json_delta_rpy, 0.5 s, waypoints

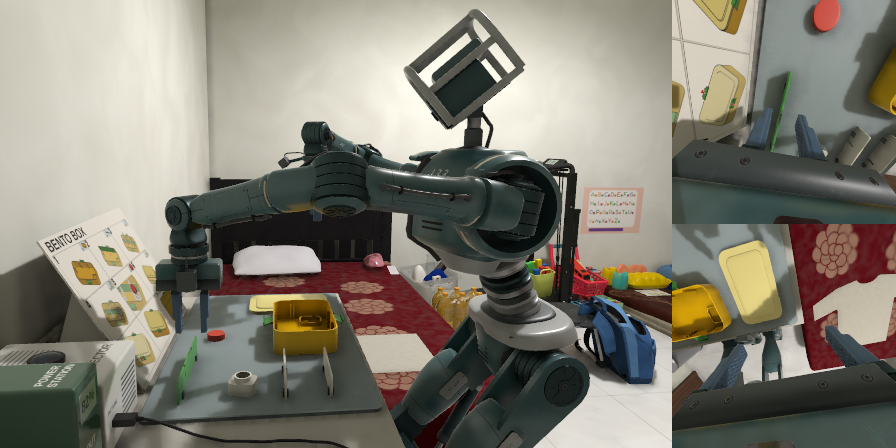R 340 -281 240, 0 0 -100, 0 -100 0, 110. L 601 127 90, 0 -1 -100, -100 0 0, 34. Base. Camera 451 1020 422, -13 -98 -16, -99 12 1

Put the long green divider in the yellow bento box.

{"left": {"position": {"x": 2.0, "y": 2.6, "z": -44.5}, "grip": 0.19}, "base": {"forward": -0.1, "left": 0.1, "turn_left": 0.0}}
